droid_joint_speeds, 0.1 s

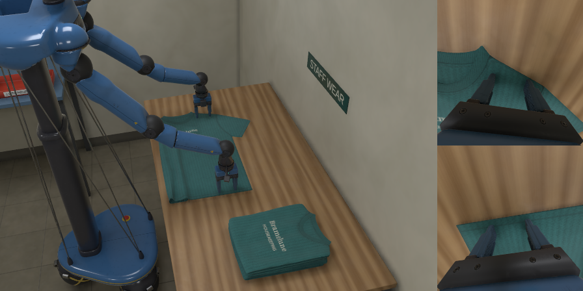R joints 10 35 38 0 -73 -100, 599 -313 18, 0 0 -100, -100 0 0, 63. L joints 9 38 32 0 -69 -100, 606 302 14, 0 0 -100, 100 -1 0, 62. Torso joints 784. Base. Camera 301 -1732 1389, 15 78 -61, 98 -21 -3

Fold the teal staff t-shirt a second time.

[0.00, -0.02, 0.04, 0.00, -0.02, 0.00, 0.33, -0.01, -0.07, 0.17, 0.00, -0.09, 0.01, 0.34, 0.000, 0.000, 0.000, 0.00]
